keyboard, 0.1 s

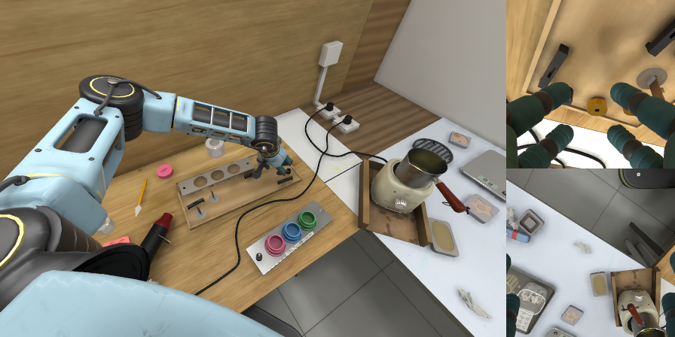R 466 155 -56, 0 100 0, -90 0 44, 112, tips 19 -66 131, 19 66 131, -19 66 131, -19 -66 131. L 79 546 452, 23 92 32, -82 1 57, 28, tips 19 22 131, 19 -22 131, -19 -21 131, -19 21 131. Base. Head 26 51. Camera 628, 0 78 62, 100 0 0

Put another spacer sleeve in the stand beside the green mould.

R> d2 f1 w1 L> d1 f1 w1 x1 B 15 -11 0.0
